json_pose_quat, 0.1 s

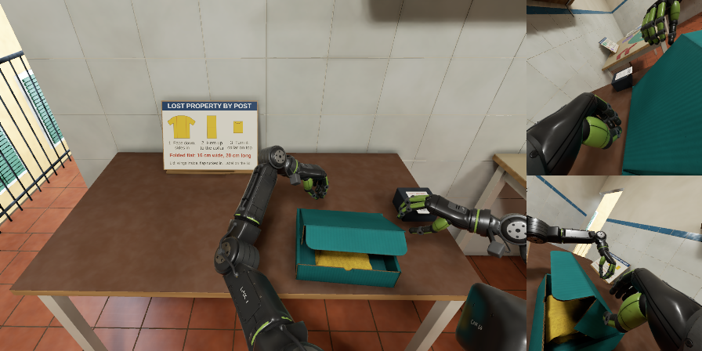R 534 65 1000, 7 63 -78, 27 74 62, 34, tips 15 22 125, 21 71 126, 4 71 126, -13 72 122, -28 74 109. L 599 325 960, 10 -25 -96, -68 69 -25, 0, tips 16 -41 123, 21 -56 125, 4 -57 125, -12 -57 122, -28 -59 109. Base. Camera -127 211 1572, 74 31 -60, 39 -92 -1
{"right": {"position": [0.534, 0.065, 1.000], "rotation": [0.014, -0.142, -0.932, -0.334], "gripper": 0.034, "thumb": [0.015, 0.022, 0.125], "index": [0.021, 0.071, 0.126], "middle": [0.004, 0.071, 0.126], "ring": [-0.013, 0.072, 0.122], "little": [-0.028, 0.074, 0.109]}, "left": {"position": [0.599, 0.325, 0.960], "rotation": [0.003, -0.367, 0.920, -0.136], "gripper": 0.000, "thumb": [0.016, -0.041, 0.123], "index": [0.021, -0.056, 0.125], "middle": [0.004, -0.057, 0.125], "ring": [-0.012, -0.057, 0.122], "little": [-0.028, -0.059, 0.109]}, "base": [0.000, 0.000, 0.000]}

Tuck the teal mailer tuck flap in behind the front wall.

{"right": {"position": [0.516, 0.070, 1.017], "rotation": [0.002, -0.210, -0.917, -0.338], "index": [0.021, 0.072, 0.126]}, "left": {"position": [0.621, 0.311, 0.950], "rotation": [0.006, -0.376, 0.920, -0.114], "gripper": 0.001, "thumb": [0.016, -0.045, 0.121], "index": [0.021, -0.053, 0.123], "middle": [0.004, -0.055, 0.124], "ring": [-0.012, -0.053, 0.122], "little": [-0.028, -0.055, 0.109]}}
